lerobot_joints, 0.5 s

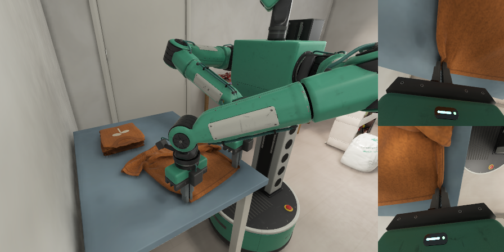R joints 98 -11 -110 93 98 -67 0, 414 190 14, 0 1 -100, -98 -19 0, 3. L joints 102 35 -122 89 -79 66 -32, 643 229 14, -1 0 -100, -98 -18 1, 4. Torso joints 532. Base. Camera 845 564 433, -47 -76 -44, -85 52 0
{"right_j1.pos": 98.3, "right_j2.pos": -11.2, "right_j3.pos": -110.4, "right_j4.pos": 92.6, "right_j5.pos": 97.6, "right_j6.pos": -67.3, "right_j7.pos": 0.0, "right_grip.pos": 3, "left_j1.pos": 102.0, "left_j2.pos": 35.3, "left_j3.pos": -121.7, "left_j4.pos": 88.8, "left_j5.pos": -78.7, "left_j6.pos": 66.4, "left_j7.pos": -31.6, "left_grip.pos": 3, "t1.pos": 532.1, "forward.pos": 0.0, "left.pos": 0.0, "turn_left.pos": 0.0}

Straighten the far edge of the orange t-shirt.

{"right_j1.pos": 100.1, "right_j2.pos": -10.8, "right_j3.pos": -108.6, "right_j4.pos": 93.2, "right_j5.pos": 98.9, "right_j6.pos": -69.3, "right_j7.pos": 0.8, "right_grip.pos": 0, "left_j1.pos": 103.4, "left_j2.pos": 35.4, "left_j3.pos": -120.7, "left_j4.pos": 88.9, "left_j5.pos": -77.7, "left_j6.pos": 68.3, "left_j7.pos": -33.0, "left_grip.pos": 3, "t1.pos": 531.9, "forward.pos": 0.0, "left.pos": 0.0, "turn_left.pos": 0.0}
